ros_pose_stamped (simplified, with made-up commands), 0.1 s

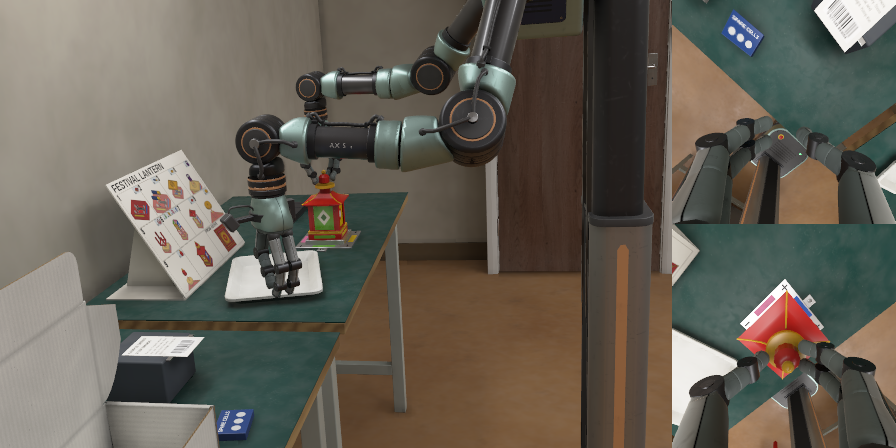R 562 -397 178, -2 -3 -100, -63 -78 4, 31, tips 0 -25 146, 12 24 147, -12 23 147. L 458 402 173, 0 0 -100, 68 -74 0, 26, tips 0 22 146, 12 -20 146, -12 -20 146. Base. Camera 93 1531 583, 22 -94 -26, -98 -20 -7
right_pose: {position: {x: 0.5623, y: -0.3970, z: 0.1782}, orientation: {x: 0.942, y: -0.334, z: -0.005, w: 0.020}}
right_gripper: {position: 0.0313}
right_thumb: {thumb_x: 0.0000, thumb_y: -0.0249, thumb_z: 0.1458}
right_index: {index_x: 0.0115, index_y: 0.0235, index_z: 0.1468}
right_middle: {middle_x: -0.0115, middle_y: 0.0234, middle_z: 0.1469}
left_pose: {position: {x: 0.4575, y: 0.4015, z: 0.1726}, orientation: {x: 0.931, y: 0.364, z: -0.001, w: 0.000}}
left_gripper: {position: 0.0256}
left_thumb: {thumb_x: 0.0000, thumb_y: 0.0222, thumb_z: 0.1456}
left_index: {index_x: 0.0115, index_y: -0.0205, index_z: 0.1465}
left_middle: {middle_x: -0.0115, middle_y: -0.0205, middle_z: 0.1465}
base: {forward: 0.0000, left: 0.0000, turn_left: 0.000}

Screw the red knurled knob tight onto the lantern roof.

right_pose: {position: {x: 0.5605, y: -0.3961, z: 0.1789}, orientation: {x: 0.996, y: -0.092, z: 0.000, w: 0.021}}
right_gripper: {position: 0.0317}
right_thumb: {thumb_x: 0.0000, thumb_y: -0.0242, thumb_z: 0.1457}
right_index: {index_x: 0.0115, index_y: 0.0236, index_z: 0.1468}
right_middle: {middle_x: -0.0115, middle_y: 0.0239, middle_z: 0.1469}
left_pose: {position: {x: 0.4577, y: 0.4014, z: 0.1725}, orientation: {x: 0.931, y: 0.364, z: -0.001, w: 0.000}}
left_gripper: {position: 0.0261}
left_thumb: {thumb_x: 0.0000, thumb_y: 0.0225, thumb_z: 0.1456}
left_index: {index_x: 0.0115, index_y: -0.0208, index_z: 0.1466}
left_middle: {middle_x: -0.0115, middle_y: -0.0208, middle_z: 0.1466}
base: {forward: 0.0000, left: 0.0001, turn_left: 0.000}
